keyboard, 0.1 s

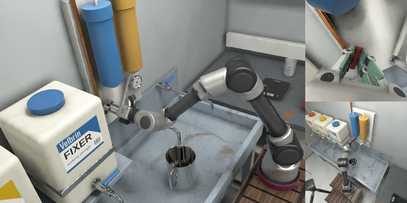R -270 752 1050, -78 5 63, 47 71 53, 18. Camera 1975, -6 58 81, 100 10 0

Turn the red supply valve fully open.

> a1 r2 s2 i3 l3 x18
